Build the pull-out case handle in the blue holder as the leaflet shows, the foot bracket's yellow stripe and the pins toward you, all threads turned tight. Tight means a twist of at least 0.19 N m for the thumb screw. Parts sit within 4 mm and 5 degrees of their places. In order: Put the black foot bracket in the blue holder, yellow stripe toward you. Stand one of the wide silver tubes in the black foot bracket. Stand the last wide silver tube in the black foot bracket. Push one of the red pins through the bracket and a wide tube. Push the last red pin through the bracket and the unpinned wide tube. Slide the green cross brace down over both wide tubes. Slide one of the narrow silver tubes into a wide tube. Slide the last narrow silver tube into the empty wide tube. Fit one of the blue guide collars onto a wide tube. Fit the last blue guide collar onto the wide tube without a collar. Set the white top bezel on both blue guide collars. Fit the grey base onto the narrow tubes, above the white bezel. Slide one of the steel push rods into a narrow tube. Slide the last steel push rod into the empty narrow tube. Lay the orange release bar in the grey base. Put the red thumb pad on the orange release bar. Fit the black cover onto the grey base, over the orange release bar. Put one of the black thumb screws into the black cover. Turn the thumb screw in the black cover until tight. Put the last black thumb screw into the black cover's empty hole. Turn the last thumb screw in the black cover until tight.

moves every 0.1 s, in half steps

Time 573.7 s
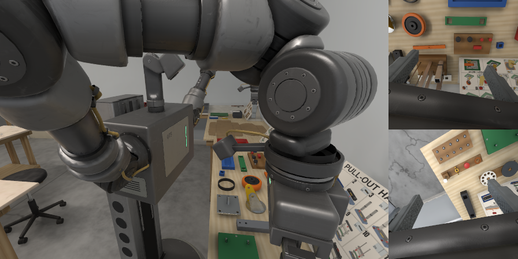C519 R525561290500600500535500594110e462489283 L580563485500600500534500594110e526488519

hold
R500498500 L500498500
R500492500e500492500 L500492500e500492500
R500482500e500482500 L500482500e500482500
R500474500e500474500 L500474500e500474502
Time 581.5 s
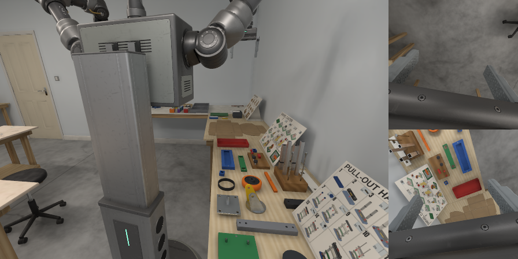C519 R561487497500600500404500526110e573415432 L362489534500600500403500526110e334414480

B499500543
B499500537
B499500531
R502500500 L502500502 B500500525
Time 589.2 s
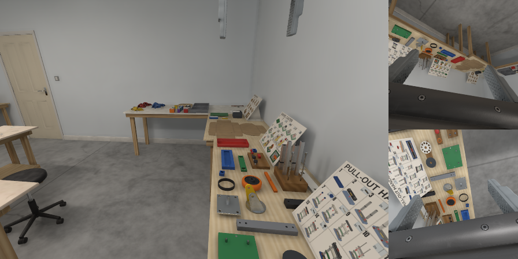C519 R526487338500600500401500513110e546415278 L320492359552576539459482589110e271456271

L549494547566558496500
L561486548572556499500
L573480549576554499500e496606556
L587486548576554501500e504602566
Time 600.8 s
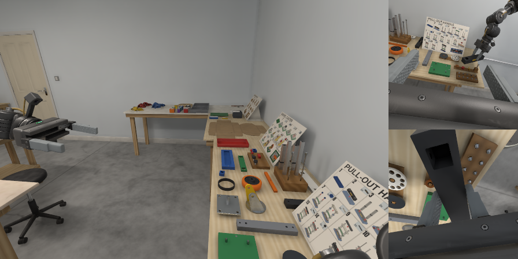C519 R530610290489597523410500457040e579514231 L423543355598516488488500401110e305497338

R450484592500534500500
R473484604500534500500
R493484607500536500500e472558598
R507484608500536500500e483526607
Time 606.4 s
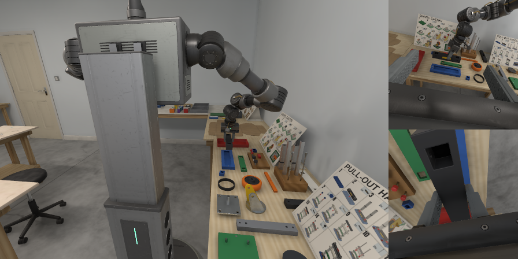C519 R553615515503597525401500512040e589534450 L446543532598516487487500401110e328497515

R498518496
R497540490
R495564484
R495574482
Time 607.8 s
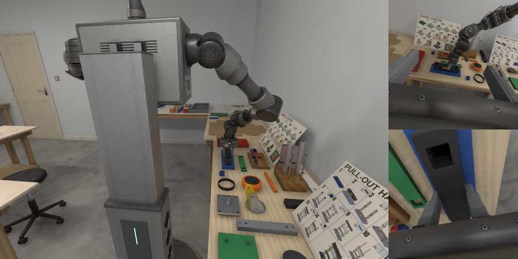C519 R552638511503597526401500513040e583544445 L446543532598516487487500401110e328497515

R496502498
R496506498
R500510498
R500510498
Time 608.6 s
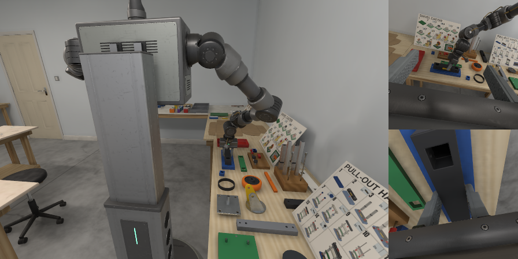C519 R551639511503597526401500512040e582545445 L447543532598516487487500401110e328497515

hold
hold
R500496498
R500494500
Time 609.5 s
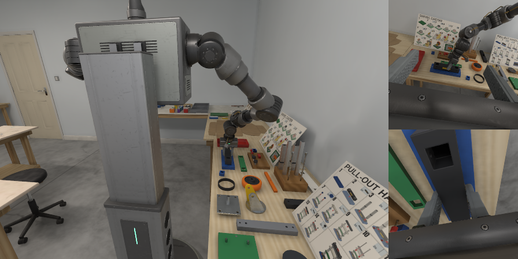C519 R551638511503597526401500513040e583545444 L446543532598516487487500401110e328497515

R500506500498498500500
R500510498
R500510498
R500510498
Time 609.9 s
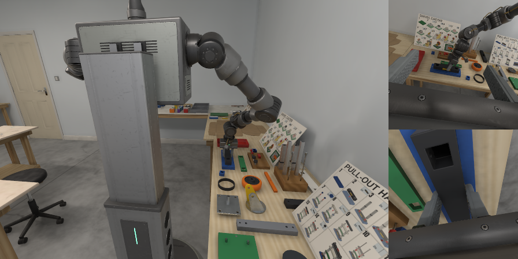C519 R551640511503597525401500512040e582545445 L446543532598516487487500401110e328497515

R500510500
R500510500
R500506500
hold
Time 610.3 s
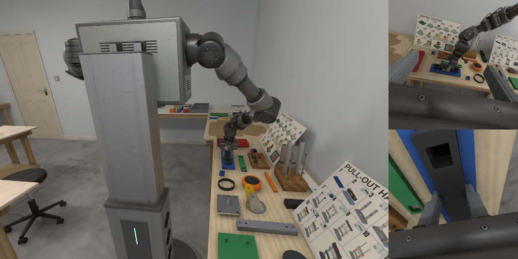C519 R551642511503597525401500512040e581546445 L446543532598516487487500401110e328497515

hold
R500502500500500500510
hold
hold
hold
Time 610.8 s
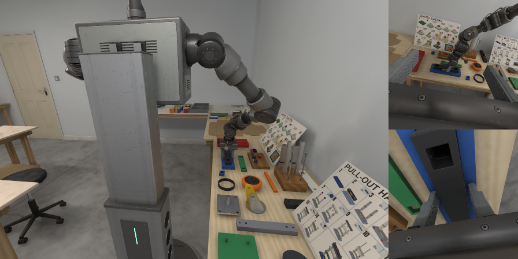C519 R551642511503597525401500512050e581546445 L446543532598515487487500401110e328497515

R500498500
R498480500
R500456500
R506428500
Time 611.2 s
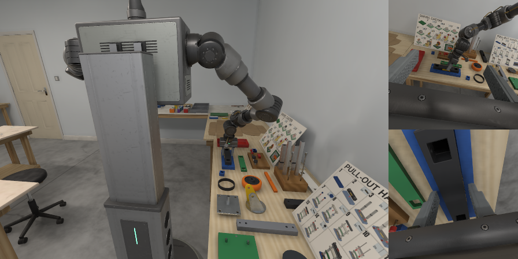C519 R551636511503597525401500512050e583545445 L446543532598515487487500401110e328497515

R514408497498500500485
R540412493496500500500
R569430489494500500500
R591448486490500501500
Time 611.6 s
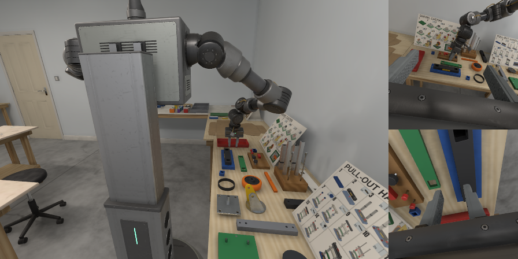C519 R562619509503597523401500512035e590535443 L446543532598515487487500401110e328497515

R601456481490502501500
R602462473490502503500
R600460465490500503500
R591460454490500501500
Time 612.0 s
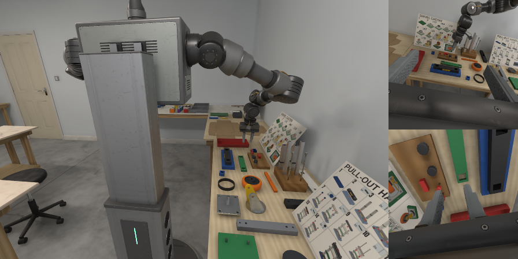C519 R583611503502599516401500512035e598523438 L447543532598516487487500401110e328497515

R584460444490500501500
R578460435492500501500
R577458429492500501500
R569462423490500501500
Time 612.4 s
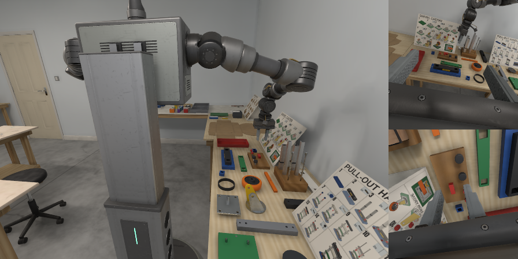C519 R600602489501600509401500512035e604510429 L446543532598515487487500401110e328497515

R567460419490500501500
R563462418490500501500
R563460418490500501500
R555464426492502503500
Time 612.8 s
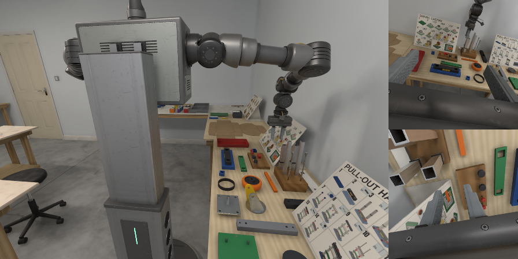C519 R613594472501600503401501512035e607495419 L446543532598515487487500401110e328497515

R546472441494500502500
R532488462496500500500
R515504481
R505510492498500500500
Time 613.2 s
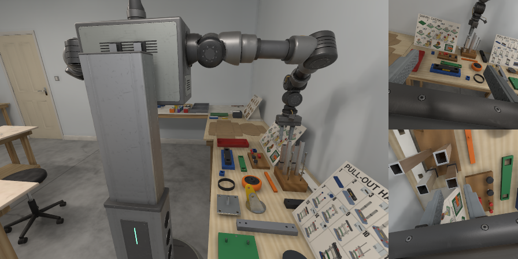C519 R619592465500600500401500513035e607487416 L446543532598516487487500401110e328497515

hold
hold
hold
R498528498
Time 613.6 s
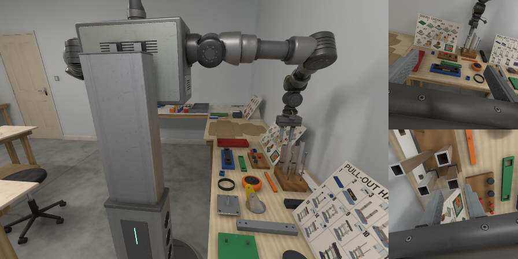C519 R619593465500600500401500512035e607488416 L446543532598516487487500401110e328497515

R498554498
R498564498
R500556500
R500542500
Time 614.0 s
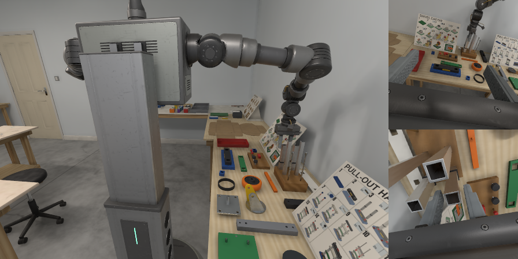C519 R618606464500600500401500512035e607496418 L447543532598516487487500401110e328497515

R500528498
R500514498
R500504500
hold
R500498500500500500465
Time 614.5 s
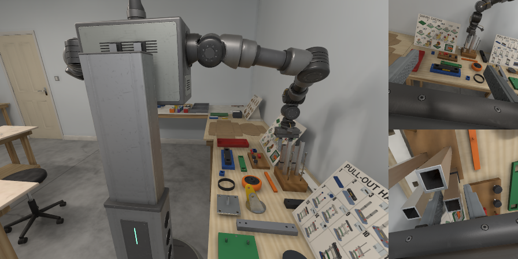C519 R619608464500600500401500512035e606499419 L446543532598516487487500401110e328497515

hold
hold
R498500500
hold
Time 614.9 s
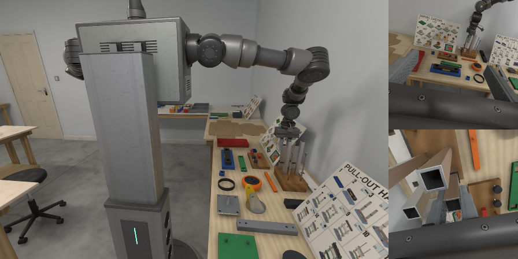C519 R619608464500600500401500512022e606499419 L446543532598516487487500401110e328497515

hold
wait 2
R500476500
R500448500
R500416500
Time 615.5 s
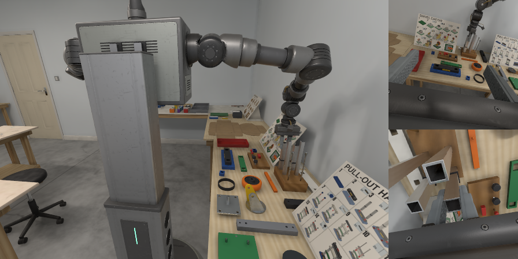C519 R619603464500600500401500512022e607495418 L447543532598516487487500401110e328497515

R494404504
R476414524
R453442545
R438474566
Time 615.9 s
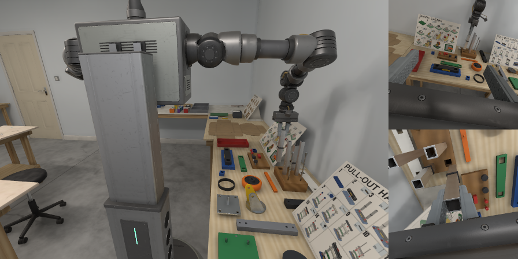C519 R613586469500600500401500512022e608487417 L446543531598515487487500401110e328497515

R431500577
R425512581e490580565
R421512581e487566575
R421508581e485546583
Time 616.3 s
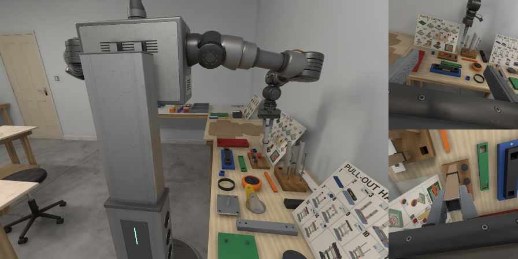C519 R598588486500600500401500512022e606502429 L447543532598516487487500401110e328497515

R423506579e482530589
R423504581e480514594
R423504579e476506594
R425502579e470502596
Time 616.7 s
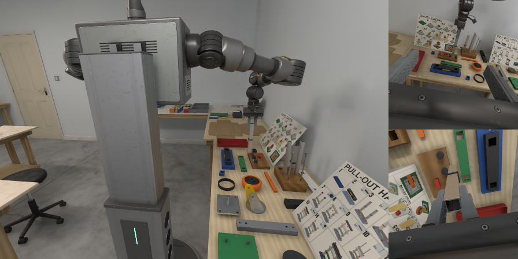C519 R582589502500600500401500512022e601507448 L446543532598516487487500401110e328497515

R423500579e464496599
R421500579e460488597
R421500577e454482597
R421500579e448476598
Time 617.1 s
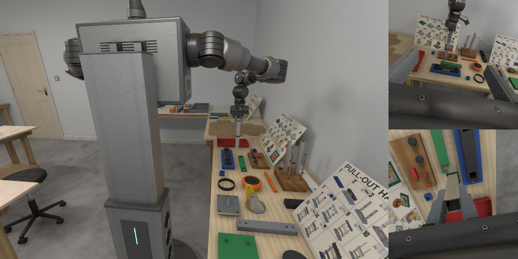C519 R565589519500600499401500512022e593505469 L446543532598516487487500401110e328497515

R427504575e444474592
R449522553e453482569
R472540530e467492542
R491542511e481504521
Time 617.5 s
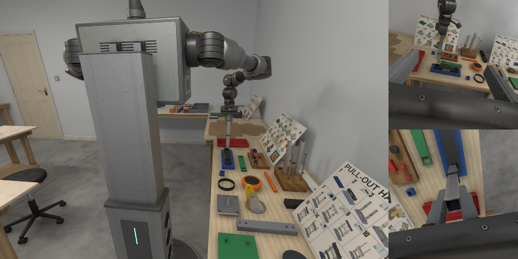C519 R554594531500600499401501512022e583501484 L446543532598515487487500401110e328497515

R498532500
R502518496
hold
hold
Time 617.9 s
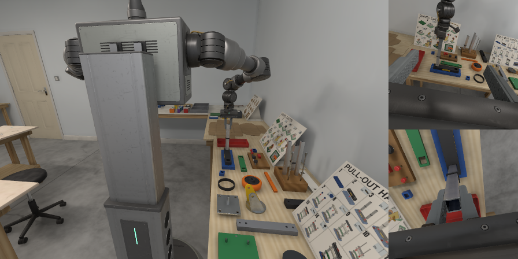C519 R554598531500600500401500512022e582502485 L447543532598516487487500401110e328497515

hold
hold
hold
R500500502
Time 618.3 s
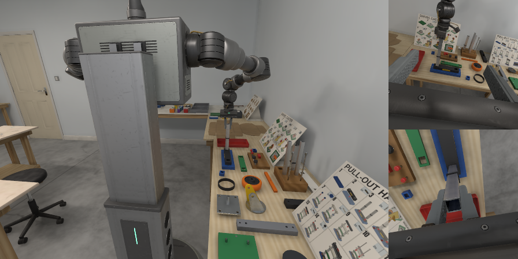C519 R554598531500600500401500512022e582502485 L446543532598515487487500401110e328497515

R500502502
R500506502
R500510500
R498512500
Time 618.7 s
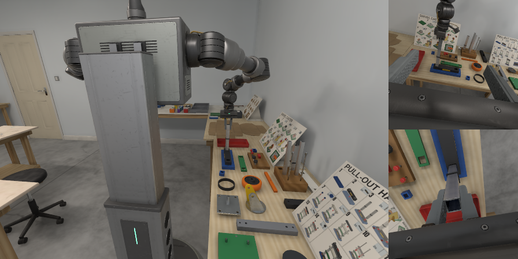C519 R554600532500600500401500512022e581503485 L446543532598515487487500401110e328497515

R500510500
R500510500
R500510500
R498512500
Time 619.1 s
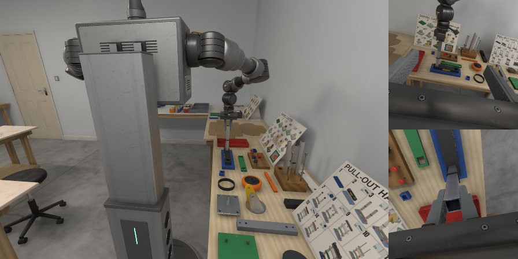C519 R554602532500600500401500512022e581505486 L446543532598516487487500401110e328497515

R500512500
R500510500
R500510498
R500510498
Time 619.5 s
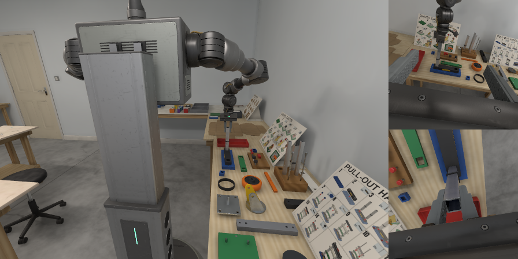C519 R554605532500600500401500512022e580506486 L446543532598516487487500401110e328497515

R500512500
R500510500
hold
hold
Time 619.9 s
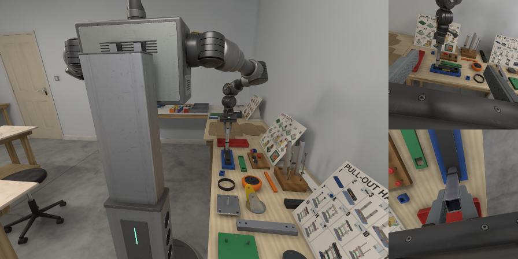C519 R554606532500600500401500512022e579507486 L446543532598515487487500401110e328497515

R500502500500500500510
hold
hold
hold
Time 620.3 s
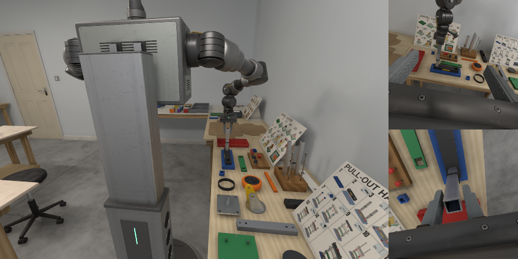C519 R554607532500600500401500512032e579507486 L446543532598516487487500401110e328497515

R500492500
R500470500
R504444498
R509422489
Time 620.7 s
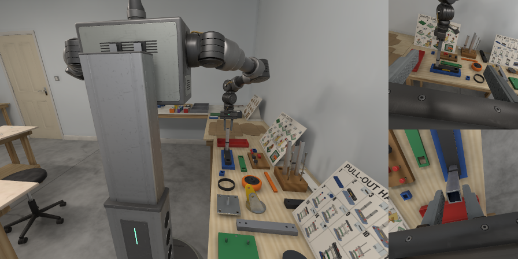C519 R554599531500600500401500512032e581504485 L446543532598515487487500401110e328497515

R523418478500500500503
R551450455e547462451
R574480435
R585498424
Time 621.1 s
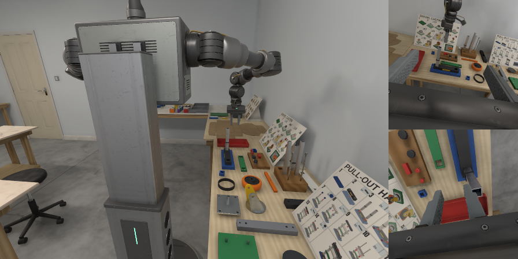C519 R566589521501600500401501512035e591497475 L446543532598515487487500401110e328497515

R585502426
R583502426
R583502426
R581500428
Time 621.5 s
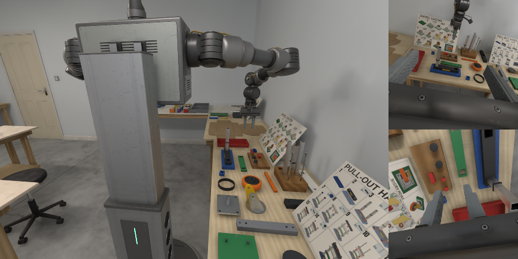C519 R584590506500600500401500512035e601495456 L446543532598515487487500401110e328497515

R581500426
R583502424
R583502424
R583502428
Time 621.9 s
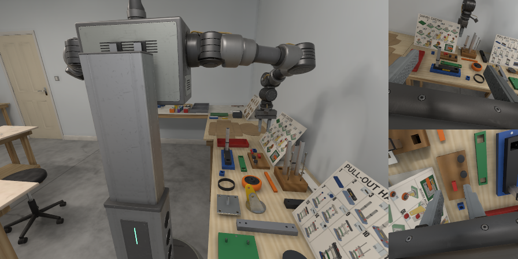C519 R602590490500600500401500512035e606493439 L447543532598516487487500401110e328497515

R583502428
R581500428
R583500424500502500500
R583502426
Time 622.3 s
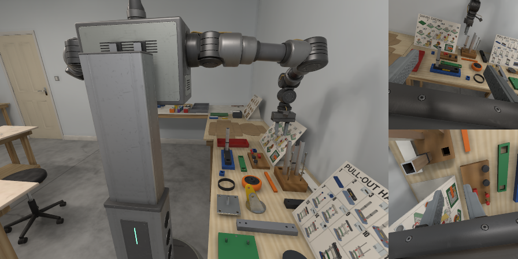C519 R619590475500600500401500513035e608490425 L446543532598515487487500401110e328497515

R580502431
R568500441
R551502453
R530508474
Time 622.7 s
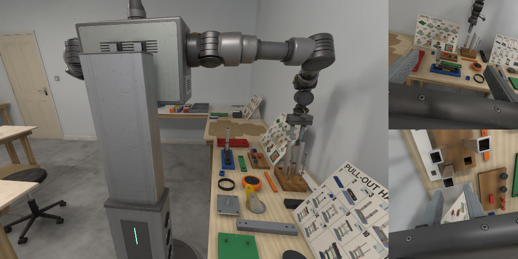C519 R632591463500600500401500513035e608489418 L447543532598516487487500401110e328497515

R513512489
R504510496
hold
R500500500
hold
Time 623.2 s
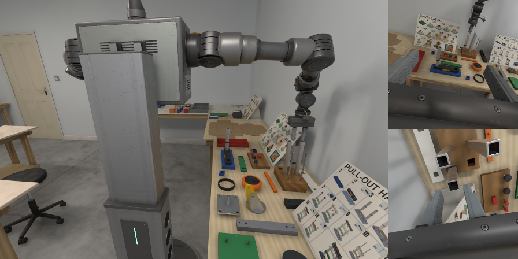C519 R634593462500600500401500513035e608489418 L446543532598516487487500401110e328497515

R500506500
R500532502
R500556502
R500562502
